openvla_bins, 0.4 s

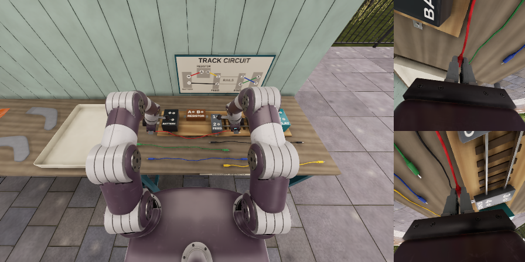R 245 -1 852, 29 50 81, 14 -86 48, 11. L -288 1 852, -30 50 81, 13 86 -49, 11. Base. Camera 780, 0 -59 -81

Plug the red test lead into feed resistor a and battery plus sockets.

121 100 98 157 114 179 0 131 100 96 160 137 80 1 128 128 128
